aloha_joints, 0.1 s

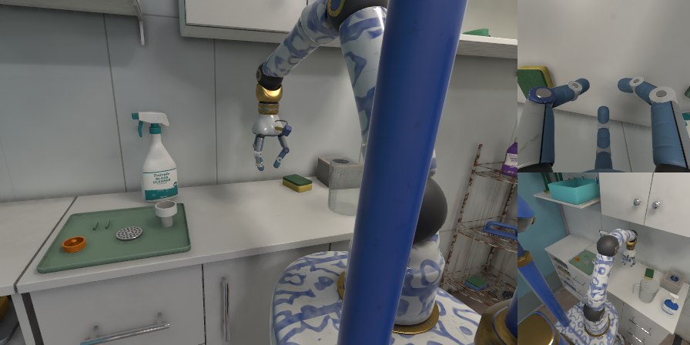R joints -6 22 1 95 0 63 -67, 523 59 125, 1 0 -100, 26 97 1, 45, tips 0 -30 147, 26 15 147, -26 15 146. Torso joints 448. Base. Camera -247 339 368, 90 -30 -32, -31 -95 3
[-0.110, 0.377, 0.019, 1.655, -0.007, 1.098, -1.177, 0.32, 0.000, -0.030, 0.147, 0.026, 0.015, 0.147, -0.026, 0.015, 0.146, 0.448, 0.000, 0.000, 0.000]

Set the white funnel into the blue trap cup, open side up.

[-0.206, 0.371, 0.052, 1.668, -0.015, 1.097, -1.047, 0.32, 0.000, -0.030, 0.147, 0.027, 0.015, 0.147, -0.027, 0.015, 0.147, 0.448, 0.000, 0.000, 0.000]
